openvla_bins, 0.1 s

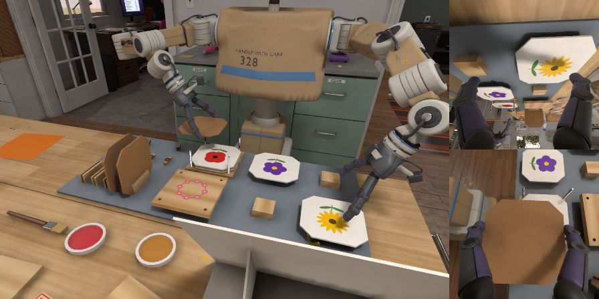R -55 -80 878, 60 77 22, -30 48 -82, 126, tips 0 -76 145, 0 77 145. L 284 102 641, -45 69 56, -30 48 -83, 126, tips 0 85 139, 0 -85 140. Base. Camera 482, 0 -87 -50

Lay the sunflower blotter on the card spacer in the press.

128 128 128 128 128 128 247 128 128 128 128 128 128 128 128 128 128 128 128 255 128 128 128 128 128 128 128 130 128
